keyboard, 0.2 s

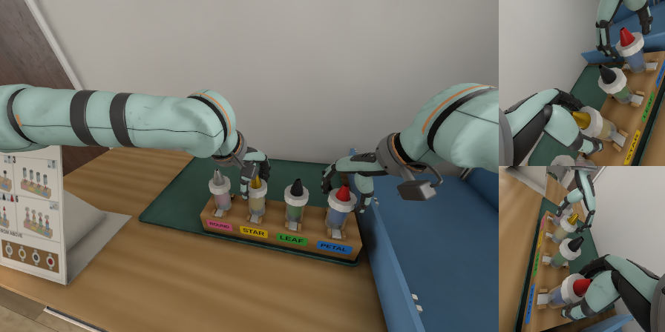R 167 268 259, 0 100 -1, -57 1 82, 57, tips 12 4 105, 18 74 105, 3 74 105. L -4 269 306, 0 100 -1, -58 -1 -81, 57, tips 13 -4 105, 18 -74 105, 3 -74 105. Base. Head 14 21. Camera 1276, -4 57 82, 100 6 0

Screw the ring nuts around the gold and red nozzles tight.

R> q24 thumb 1 1 0 L> q24
